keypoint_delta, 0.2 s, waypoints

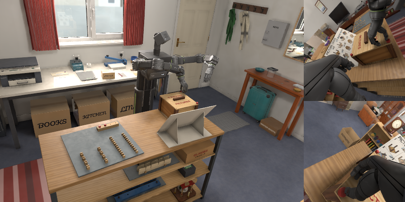R 373 893 1858, -10 99 11, 70 14 -70, 26, tips 13 20 104, 18 59 105, 4 59 105, -10 59 102, -23 60 92. L 582 781 1912, 0 100 0, 48 0 88, 81, tips 13 10 103, 18 -89 104, 3 -90 105, -11 -90 102, -24 -88 86. Base. Camera 1079, 4 48 87, 100 -9 0

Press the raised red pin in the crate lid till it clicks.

R500511500503501496497499502t500500500i500500501m500501500r500499500l500500500 L500500500 B500501500
